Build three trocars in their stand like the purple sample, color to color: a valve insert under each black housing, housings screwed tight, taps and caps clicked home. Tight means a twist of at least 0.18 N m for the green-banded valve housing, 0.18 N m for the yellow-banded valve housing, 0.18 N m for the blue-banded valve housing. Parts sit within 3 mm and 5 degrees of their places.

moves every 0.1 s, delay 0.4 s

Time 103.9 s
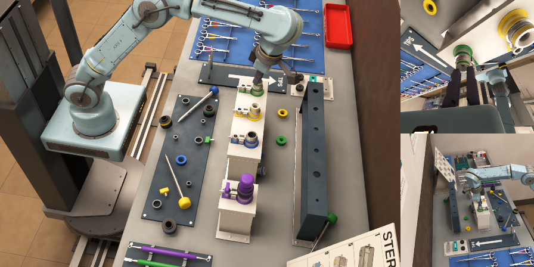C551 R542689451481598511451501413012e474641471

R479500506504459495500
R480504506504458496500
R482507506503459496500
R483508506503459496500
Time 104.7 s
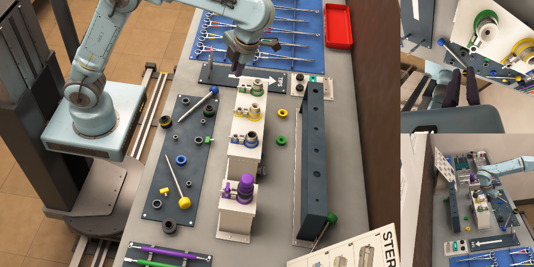C551 R528686455487599504553510416012e455629471

R488514505502458497500
R488514505502458497500
R488515506502458498500
R489516505501458498500
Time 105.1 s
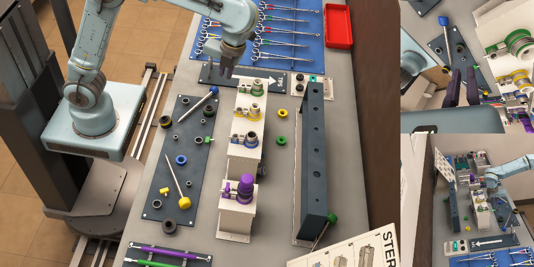C551 R521691457491600501593509465012e447625471

R490516504501458498500
R491517504501458498500
R492519504501458498500
R492520504501459498500
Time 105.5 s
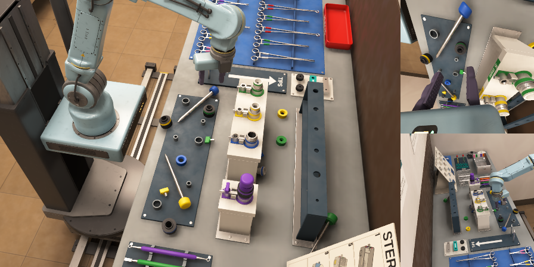C551 R516698459495600500596505528049e441622471

R493523503501458498500
R494525502500460498500e502501492
R497522501500468498500
R499516500500477499500
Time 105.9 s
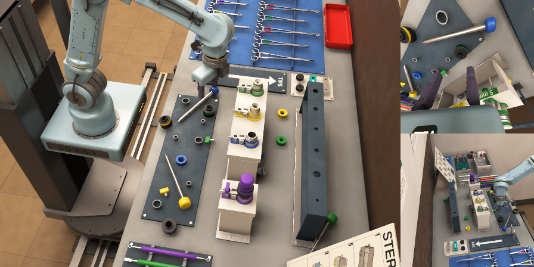C551 R512706461499600500560501580049e438621470

R500510501499486499500
R500505500500494500500
R499502500500498500500
hold
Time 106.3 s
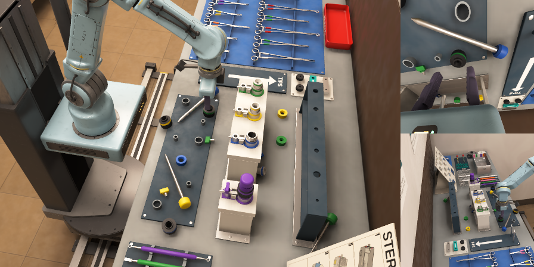C551 R510715462502600501510499599049e438622468

hold
R500500500500500500500
hold
hold
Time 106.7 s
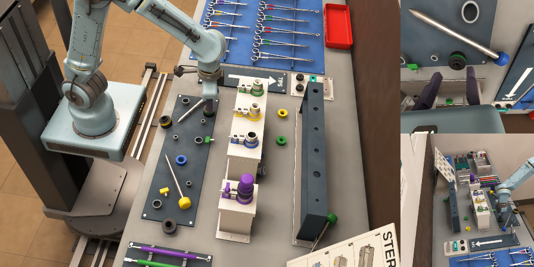C551 R510718462502600501500499600049e439622467

R500506500
R500512500500500501500
R500515501
R500514501500500501500
R499513500
R500511499500500501500
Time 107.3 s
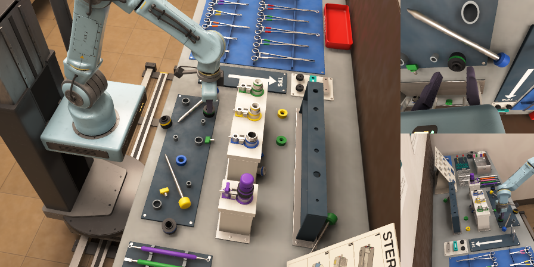C551 R510719462502600501500499600049e440622467

R500506500
hold
hold
hold
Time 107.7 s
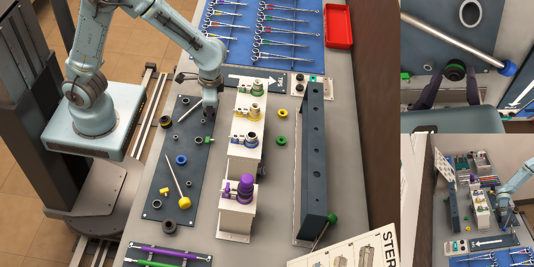C551 R510726462500600501500499600049e444624466

R500502498
R500503496500500500460
R500503497500500500460
R500501499500500500460
R500500500500500500462
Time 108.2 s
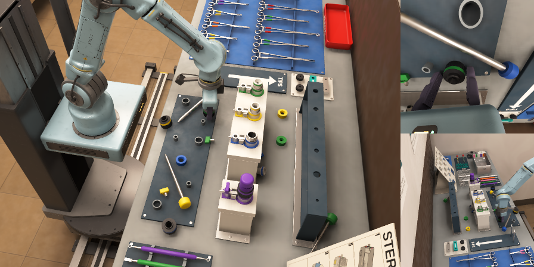C551 R510727462500600501500499600049e445624465

hold
hold
hold
hold
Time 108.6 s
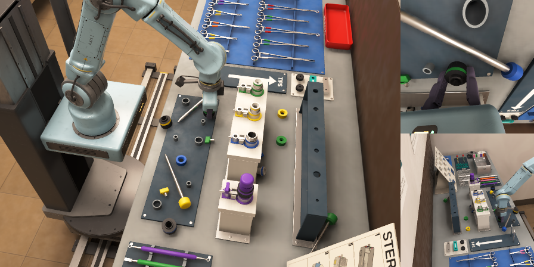C551 R510727461500600501500499600035e446625465

R500496500500498500500
R500490500500494500500
R500479499499485499500
R502468499499475499500
R503463499498468500500
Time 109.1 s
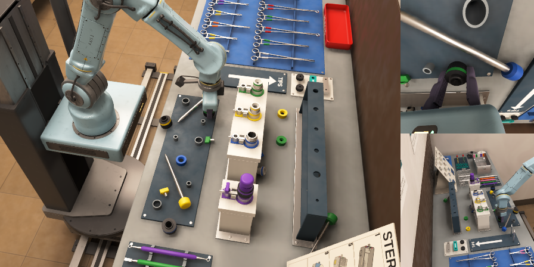C551 R510728461500600501500499600035e446625465

R505462498498463500500
R507463498498461500500
R510464497498459500500
R513467497499460501500
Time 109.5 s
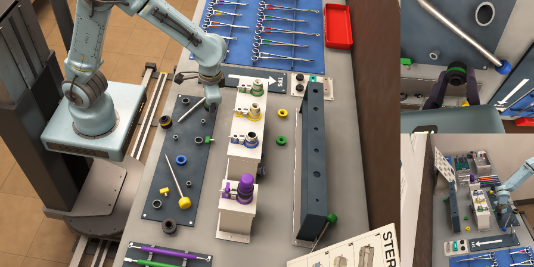C551 R510719461501600500478500597035e441623466

R515468496499459501500
R519471495499459501500
R523474494499460502500
R527476492500460502500
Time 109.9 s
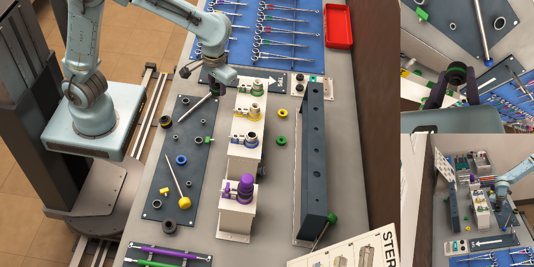C551 R513702460502600498427503569035e435621467

R529479491500460502500
R530485488500464502500
R529493486501469502500
R525502485501475501500
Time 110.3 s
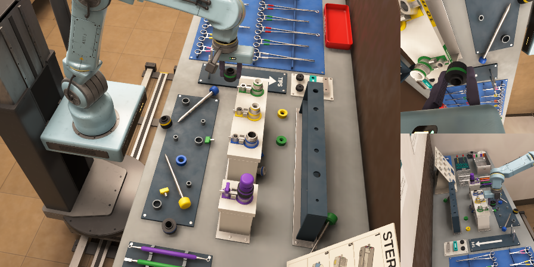C551 R522689458502600498401502514035e440623463

R519508488501482500500
R511508493500489500500
R505506496500494500500
hold
